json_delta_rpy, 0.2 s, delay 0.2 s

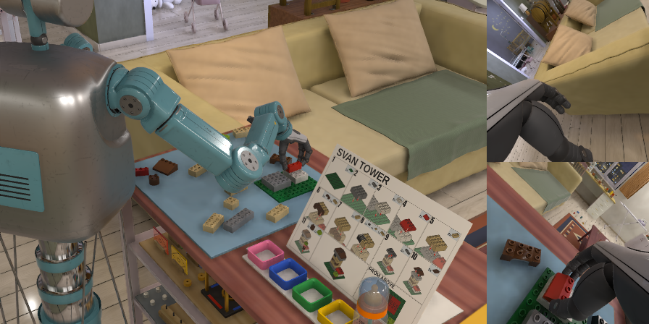R 488 -522 858, 0 0 -100, 77 -64 0, 42, tips 15 19 124, 21 75 125, 4 76 125. L 625 161 947, 0 0 -100, -100 0 0, 73, tips 15 -3 124, 21 -91 125, 4 -91 125. Base. Camera -1199 -839 1852, 83 23 -50, 27 -96 1

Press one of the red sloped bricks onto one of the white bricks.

{"right": {"position": {"x": -0.3, "y": -0.2, "z": -9.4}, "grip": 0.28}}
